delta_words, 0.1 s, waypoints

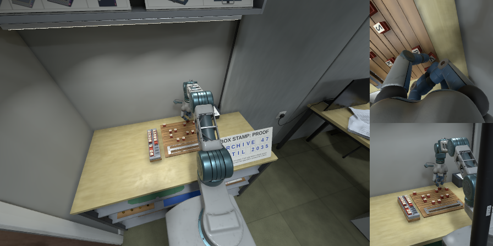R 25 696 749, 0 100 0, 82 0 58, 21, tips 0 -20 158, -23 0 97, 0 20 158, 15 0 128. Base. Camera 752, 0 71 70, 100 0 0

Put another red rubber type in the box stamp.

R down 14 tipaway 0 open 1t500500500i499500502m500501499r503500497 B500500500
